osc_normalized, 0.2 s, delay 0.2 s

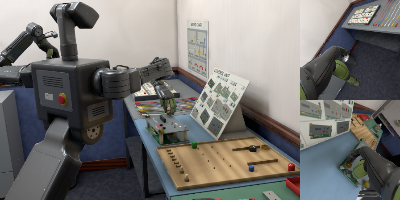R 540 -83 86, 1 -1 -100, -36 -93 1, 33, tips 15 23 124, 23 72 125, 6 71 125, -11 42 59, -22 41 53. L 300 501 321, -1 0 -100, -94 -35 1, 96, tips 15 12 123, 21 -106 124, 4 -106 125, -13 -107 122, -28 -104 102. Base. Camera -822 -1066 579, 75 61 -25, 62 -78 -5

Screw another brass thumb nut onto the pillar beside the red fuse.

[-0.002, -0.011, -0.011, 0.009, 0.011, 0.204, 0.31, 0.000, 0.000, 0.000, 0.000, 0.000, 0.000, 0.000, 0.000, 0.000, 0.004, -0.002, 0.011, -0.005, 0.003, 0.007, 0.000, 0.000, 0.000, 0.000, 0.000, 0.000, -1.00, 0.000, 0.000, 0.000, 0.000, 0.000, 0.000, 0.000, 0.000, 0.000, 0.000, 0.000, 0.000, 0.000, 0.000, 0.000, 0.000, 0.000, 0.000]
